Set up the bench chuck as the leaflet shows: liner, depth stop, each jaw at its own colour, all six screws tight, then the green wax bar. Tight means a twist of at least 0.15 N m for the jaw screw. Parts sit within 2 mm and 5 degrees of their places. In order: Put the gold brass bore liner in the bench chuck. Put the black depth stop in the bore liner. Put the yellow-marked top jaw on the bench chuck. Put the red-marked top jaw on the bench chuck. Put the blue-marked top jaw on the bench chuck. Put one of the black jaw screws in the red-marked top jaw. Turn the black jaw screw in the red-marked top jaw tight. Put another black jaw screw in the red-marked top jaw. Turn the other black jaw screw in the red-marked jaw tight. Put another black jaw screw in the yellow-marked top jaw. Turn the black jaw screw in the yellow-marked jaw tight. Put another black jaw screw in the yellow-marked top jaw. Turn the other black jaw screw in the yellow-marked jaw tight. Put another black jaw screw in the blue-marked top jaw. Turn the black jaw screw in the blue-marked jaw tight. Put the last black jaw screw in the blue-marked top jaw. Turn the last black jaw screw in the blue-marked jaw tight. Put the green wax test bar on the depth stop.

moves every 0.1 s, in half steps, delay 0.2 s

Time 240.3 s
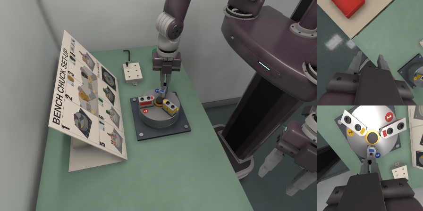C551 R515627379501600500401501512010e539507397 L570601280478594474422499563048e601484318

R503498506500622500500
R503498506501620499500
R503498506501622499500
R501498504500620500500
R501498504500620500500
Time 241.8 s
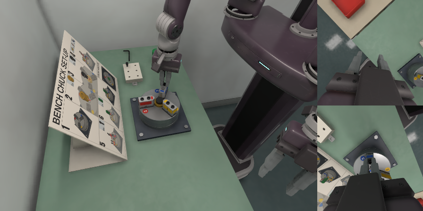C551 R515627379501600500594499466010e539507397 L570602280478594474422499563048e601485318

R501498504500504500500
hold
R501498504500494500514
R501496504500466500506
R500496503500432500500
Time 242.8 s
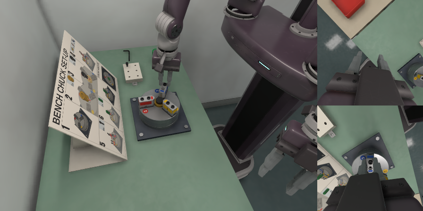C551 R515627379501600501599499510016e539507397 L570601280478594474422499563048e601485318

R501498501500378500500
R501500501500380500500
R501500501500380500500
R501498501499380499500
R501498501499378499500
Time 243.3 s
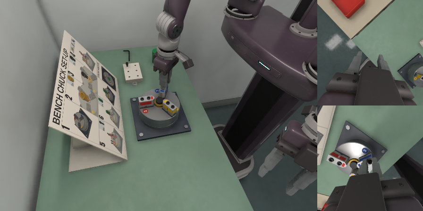C551 R515627379501600501544499590016e539507397 L570601280478594474422499563048e601485318

R501498504500378500500
R503498503499380501500
R501498501499380501500
R501498501500382500500
R501498501500378500500
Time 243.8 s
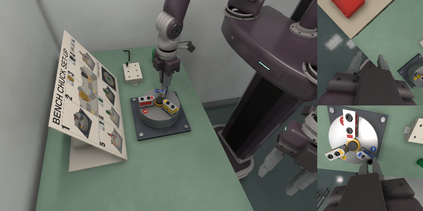C551 R515627379501600500438501578016e539507397 L570601280478594474422499563048e601485318

R501500501500380500500
R500500503499380501500
R501498501499380501500
R501498501499378501500
R501498501500378500500
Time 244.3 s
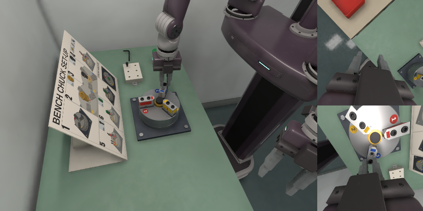C551 R515627379501600500405501468016e539507397 L570601280478594474422499563048e601485318

R500498503500378500500
R501500501499380501500
R501500501499378501500
R503500503499388501500
R501500501500430500500
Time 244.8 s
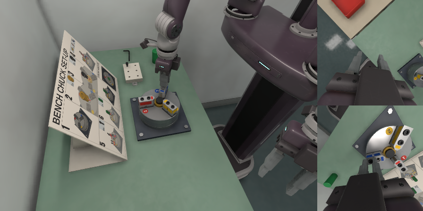C551 R515627379501600500488500401016e539507397 L570601280478594474422499563048e601485318

R501498501500476500500
R501498501
hold
R500500503500506500483
R500498503500532500500
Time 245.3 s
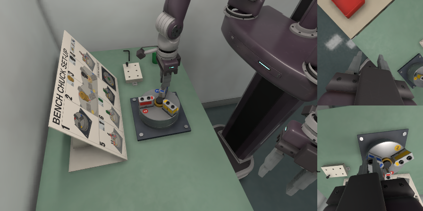C551 R515627379501600501530500405016e539507397 L570601280478594474422499563048e601485318

R501498504500566500500
R501498504500596500500
R499498504500612500500
R499498504500620500500
R499498504500622500500
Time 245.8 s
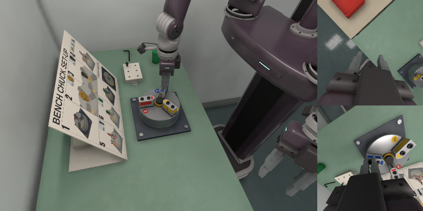C551 R515627379501600500476501403010e539507397 L570602280478594474422499563048e601485318

R500498506500620500500
R500498506501620499500
R500498506501622499500
R500498506503620500500
R500498506503620500500
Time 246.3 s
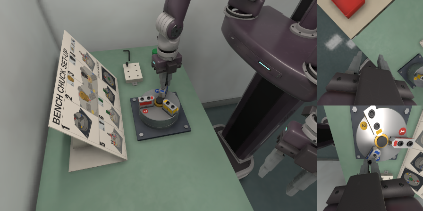C551 R515628379501600500405501468010e539507397 L570602280478594474422499563048e601485318

R501498507501622499500
R501498507500624500500
R503498506500622500500
R503498506501620499500
R503500506501622499500
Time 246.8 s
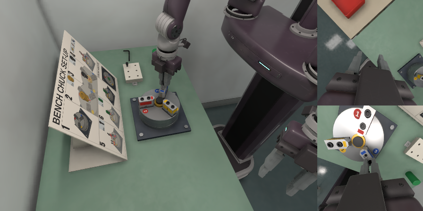C551 R515628379501600500438501579010e539507397 L570602280478594474422499563048e601484319

R503500506501622499500
R501500504500622500500
R501500504500620500500
R501500504500622500500
R503498503500622500500
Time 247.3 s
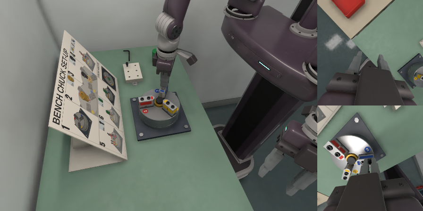C551 R515628379501600500534499594010e538507396 L570601280478594474422499563048e601484318

R503498503500620500500
R503498503500620500500
R501498504500620500500
R500498503500620500500
R500498503501612499500
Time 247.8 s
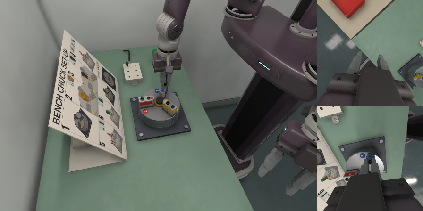C551 R515628379501600500600499498010e539507396 L570601280478594474422499563048e601485318

R500498503500572500500
hold
R500498503500504500500
hold
hold
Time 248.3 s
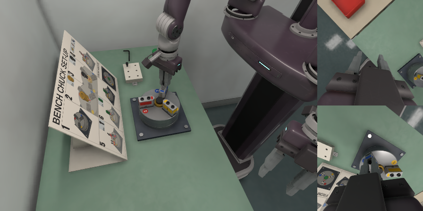C551 R515628379501600500579499438010e538507396 L570601280478594474422499563048e601485318

R500498503499466501514
R500496503499428501506
R500496503499402501500
R501498501500388500500
R501498501500382500500
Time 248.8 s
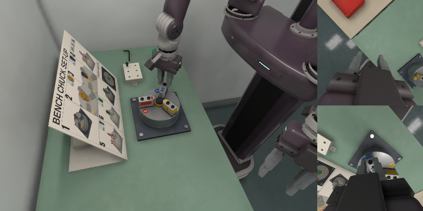C551 R515627379501600500595499468024e539507397 L570601280478594474422499563048e601485318

R501498501500380500500
R501498501499378501500
R501498501499380501500
R501498501500380500500
R501500501500378500500
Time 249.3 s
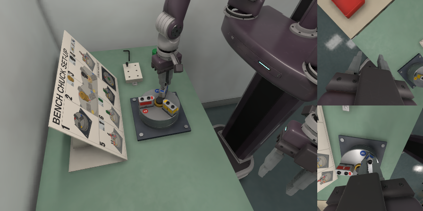C551 R515627379501600500579499562016e539507397 L570601280478594474422499563048e601485318

R501500501500380500500
R500498503500380500500
R503498503500380500500
R503498503500380500500
R501498501500380500500
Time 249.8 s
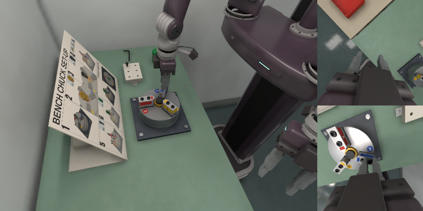C551 R515627379501600500468500595016e539507397 L570601280478594474422499563048e601485318

R501498501499378501500
R501500501499378501500
R500500503500378500500
R500498503500378500500
R501498501500380500500
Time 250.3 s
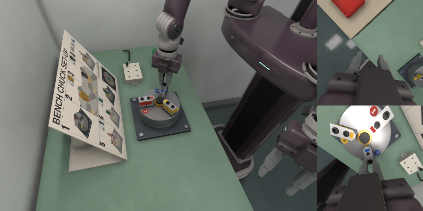C551 R515627379501600500401501512016e539507397 L570601280478594474422499563048e601485318

R501498501499380501500
R501498501499378501500
R503498503499380501500
R501500501500380500500
R501500501500378500500
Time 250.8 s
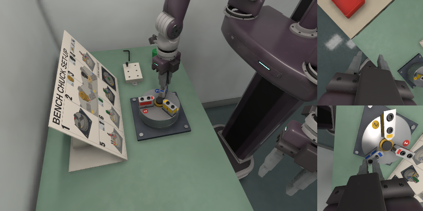C551 R515627379501600500446501416016e539507397 L570601280478594474422499563048e601485318

R501500501499388501500
R501500501499428501500
hold
hold
R500498503
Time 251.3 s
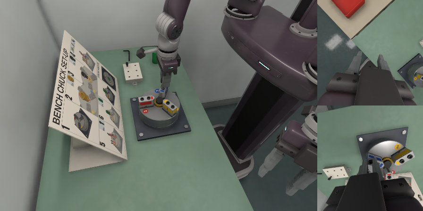C551 R515628379501600500530500405016e539507397 L570601280478594474422499563048e601485318

R500498503500506500483
R501498501500532500500
R501498501500566500500
R500498503500594500500
R500498503500612500500
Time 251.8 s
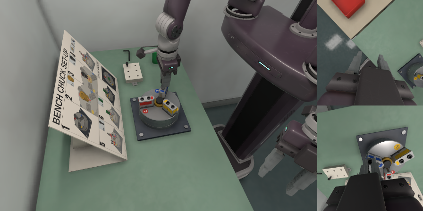C551 R515628379501600500520500402011e539507397 L570601280478594474422499563048e601485318

R500498503500620500500
R499498504500622500500
R499498504501620499500
R500498506501622499500
R500498506500620500500
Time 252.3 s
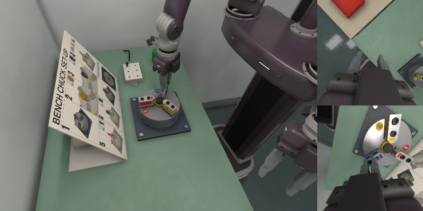C551 R515628379501600500421501439010e539507397 L570602280478594474422499563048e601485318

R501498504500622500500
R501498504501622499500
R501498504501620499500
R501498504501618499500
R501498504500620500500
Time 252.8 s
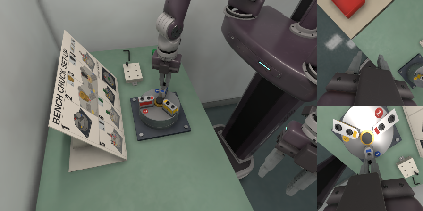C551 R515628379501600500410501545010e538507396 L570601280478594474422499563048e601485318

R501498504500620500500
R501498504500622500500
R501498504501620499500
R501498504500614497500
R501498501499480501500
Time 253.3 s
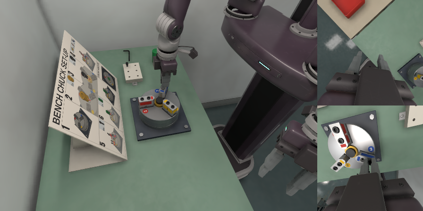C551 R515628379501600500501500600010e538507396 L570601280478594474422499563048e601485318

hold
hold
hold
hold
R503498503501500499514
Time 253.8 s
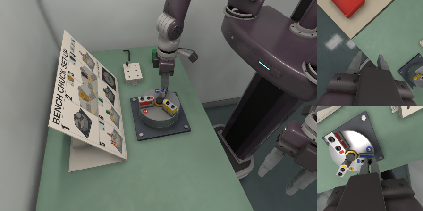C551 R515628379500600500502500600010e539507396 L570601280478594474422499563048e601485318

R503498503500500497506
R503498503500502497500
R501500501
R501500501500500500500
hold
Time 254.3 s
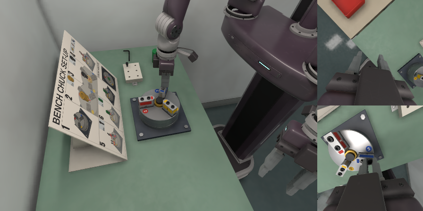C551 R515628379502600500503500600016e538507396 L570601280478594474422499563048e601485318

hold
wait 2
R501500501500520500483
R500500503500540500500
R500500503500550500500
R501498501500496500500
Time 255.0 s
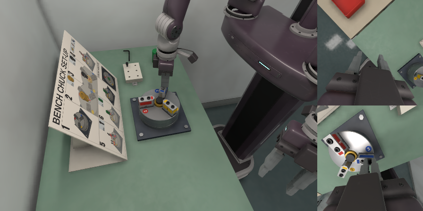C551 R515628379502600500512500599011e538507396 L570601280478594474422499563048e601485318

hold
hold
hold
hold
R500498503499516501500
R500498503499532501500
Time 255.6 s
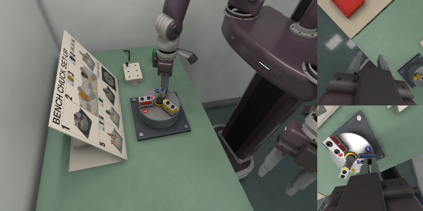C551 R515628379502600500514499599011e538507396 L570601280478594474422499563048e601485318

R500498503500538500500
R500498503500536500500
R500498503500524500500
hold
hold
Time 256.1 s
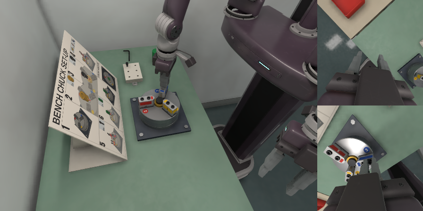C551 R515628379501600500537499593012e538507396 L570601280478594474422499563048e601485318

R501498501499500501514
R501498501499500501512
hold
hold
hold
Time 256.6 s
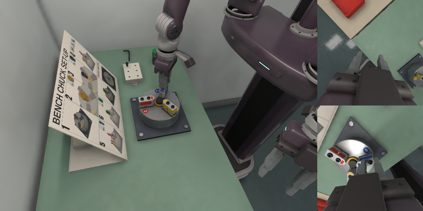C551 R515628379501600499541500591024e538507396 L570601280478594474422499563048e601485318

R500490506
R494482511
R478486528500498500500
R461498548500496500500
R448508564500490500500
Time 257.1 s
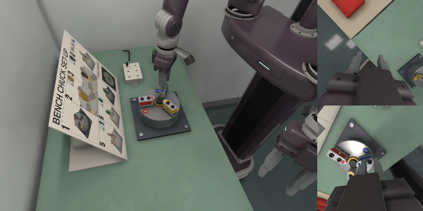C551 R512626382501600499540500591024e538505399 L570601280478594474422499563048e601485318

R440514576501484501500
R439520580501478501500
R437522581501470501500
R436522583501462501500
R436522580501458501500
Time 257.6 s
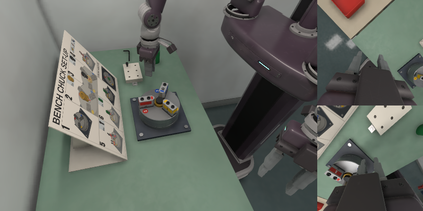C551 R498629398501600499528501596024e529509408 L570602280478594474422499563048e601485318

R436524580501460501500
R437524578501462501500
R438524577501464501500
R441526574501470501500
R447526566500478503500
